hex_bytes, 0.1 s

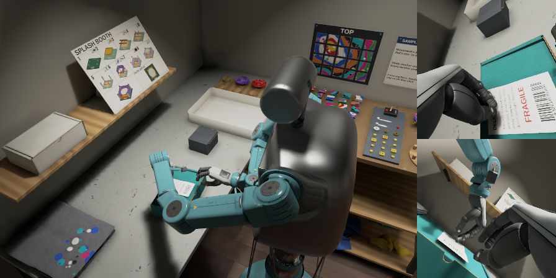R -77 1006 942, -74 61 29, -57 -79 22, 13, tips 15 32 124, 21 61 125, 4 61 125. L -213 1040 966, 1 99 -13, 11 -13 -99, 0, tips 14 -41 124, 22 -51 124, 4 -49 124. Base. Camera 1129, -3 64 77, 100 5 0

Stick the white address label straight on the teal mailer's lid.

6D88267C485E8367CEDEE80080080080080080080080080085A82F805800800800FFF800800800800800800800800800800800800
